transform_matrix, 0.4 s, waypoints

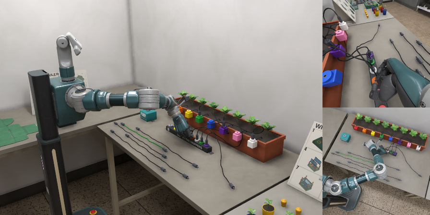R 598 -361 56, 60 -11 -79, -49 -83 -26, 17, tips 17 24 106, 17 70 108, 6 44 75, -10 41 66, -21 39 60. Base. Camera -434 -1627 836, 51 78 -35, 83 -56 -4
matrix: 0.628 -0.495 0.601 0.598 -0.547 -0.830 -0.112 -0.361 0.554 -0.259 -0.792 0.056; gripper: 0.017; thumb: 0.017 0.024 0.106; index: 0.017 0.070 0.108; middle: 0.006 0.044 0.075; ring: -0.010 0.041 0.066; little: -0.021 0.039 0.060
base: 0.000 0.000 0.000

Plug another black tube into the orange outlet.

matrix: 0.628 -0.493 0.603 0.593 -0.544 -0.831 -0.113 -0.360 0.557 -0.257 -0.790 0.045; gripper: 0.018; thumb: 0.017 0.024 0.107; middle: 0.007 0.044 0.075
base: 0.000 0.000 0.001
